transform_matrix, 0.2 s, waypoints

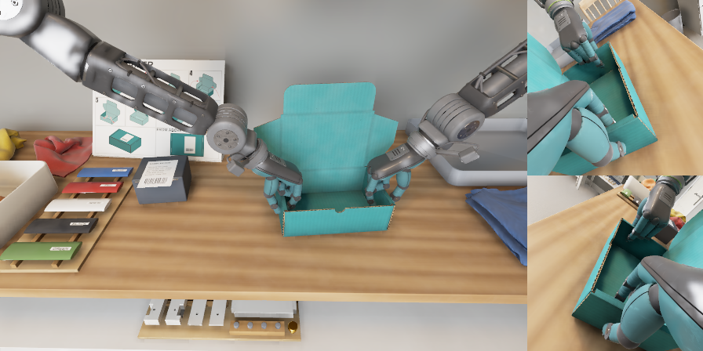R -63 -156 45, 0 1 -100, 11 99 1, 11, tips 14 28 124, 16 63 124, 7 45 59, -10 42 59. L -62 65 45, 0 0 -100, -10 99 0, 0, tips 14 -36 124, 17 -54 123, 7 -46 61, -10 -43 55. Base. Camera -566 144 471, 83 -6 -55, -8 -100 -1
right matrix: -0.994 0.114 -0.005 -0.063 0.113 0.994 0.008 -0.156 0.006 0.008 -1.000 0.045; gripper: 0.011; thumb: 0.014 0.028 0.124; index: 0.016 0.063 0.124; middle: 0.007 0.045 0.059; ring: -0.010 0.042 0.059
left matrix: -0.995 -0.103 -0.003 -0.062 -0.103 0.995 -0.004 0.065 0.004 -0.003 -1.000 0.045; gripper: 0.000; thumb: 0.014 -0.036 0.124; index: 0.017 -0.054 0.123; middle: 0.007 -0.046 0.061; ring: -0.010 -0.043 0.055
base: 0.000 0.000 0.000

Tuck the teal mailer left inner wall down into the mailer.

right matrix: -0.993 0.114 -0.007 -0.063 0.114 0.993 0.003 -0.160 0.007 0.003 -1.000 0.045; gripper: 0.014; thumb: 0.015 0.027 0.125; index: 0.015 0.066 0.125; middle: 0.007 0.044 0.074; ring: -0.010 0.040 0.065
left matrix: -0.995 -0.103 -0.002 -0.061 -0.103 0.995 0.004 0.067 0.002 0.004 -1.000 0.034; thumb: 0.017 -0.055 0.117; index: 0.019 -0.041 0.118; middle: 0.007 -0.045 0.063
